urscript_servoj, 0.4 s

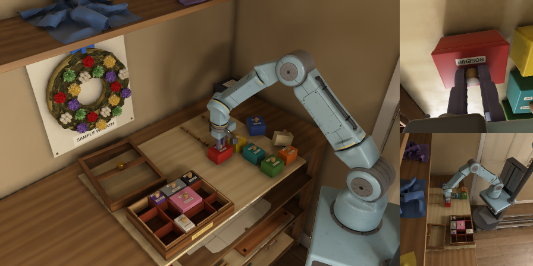R joints 22 44 12 94 -26 50 5, 595 -141 82, 0 -1 -100, -38 -93 1, 14. Torso joints 531. Camera 243 956 1015, 29 -74 -60, -93 -37 0
servoj([0.3889, 0.7716, 0.2051, 1.6483, -0.4508, 0.8696, 0.0847])
rq_move(205)
set_torso([0.531])

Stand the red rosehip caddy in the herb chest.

servoj([0.3478, 0.6641, 0.2154, 1.6575, -0.4509, 0.9841, 0.0768])
rq_move(254)
